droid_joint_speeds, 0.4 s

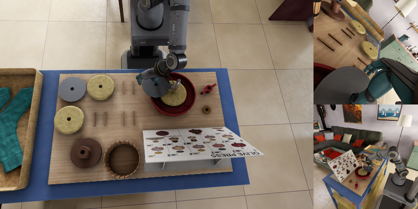R joints -34 25 -29 108 -25 62 122, 444 -35 903, 3 4 -100, -18 -98 -4, 62, tips 13 0 104, 19 75 105, 3 75 106. Torso joints 522. Base. Camera 800 -89 1692, -30 11 -95, 8 99 9

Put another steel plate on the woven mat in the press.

[0.10, -0.08, 0.02, 0.02, 0.11, -0.06, -0.14, 0.24, 0.000, 0.007, 0.000, -0.002, 0.001, 0.000, 0.000, 0.000, 0.000, 0.000, 0.000, 0.000, 0.000]
